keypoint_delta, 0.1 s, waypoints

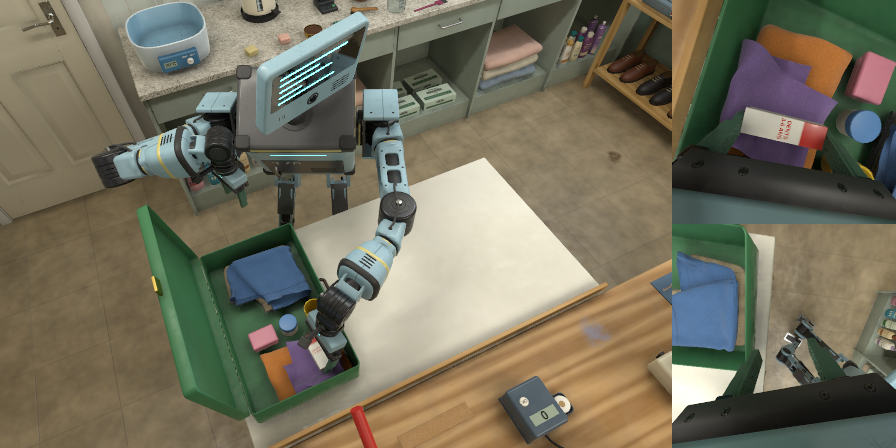R -323 1037 849, 0 100 -1, -71 0 71, 64. L -82 1176 434, -27 95 -16, -53 -1 85, 100. Base. Camera 1240, -2 81 58, 100 3 0

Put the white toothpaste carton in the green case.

R500500499499499500499499500 L498512499504500489496500507 B500500500
